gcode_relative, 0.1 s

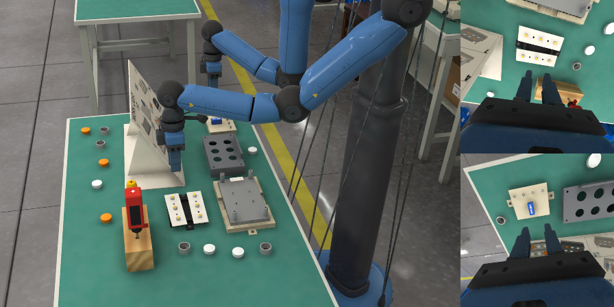R 208 -478 166, 0 0 -100, 31 95 0, 31. L 534 -109 182, 0 0 -100, 28 96 0, 24. Base. Camera 1062 1086 1089, -42 -71 -56, -86 51 1

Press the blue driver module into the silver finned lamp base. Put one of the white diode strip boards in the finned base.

T1 G91 G1 X-0.3 Y-0.2 Z-12.7
T2 G91 G1 X-0.5 Y-0.2 Z-11.8
